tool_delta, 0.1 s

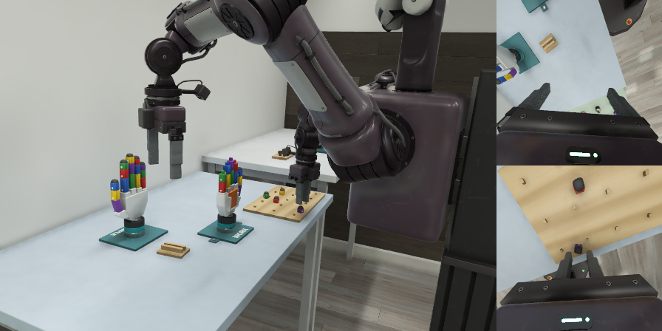R 198 411 1224, 0 100 0, 69 0 73, 27. L -160 196 760, 0 100 0, 54 0 -84, 110. Base. Camera 466, 1 24 97, 100 -5 0

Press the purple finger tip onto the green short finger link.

R500500499500500500500 L500500500500500500500 B500500500
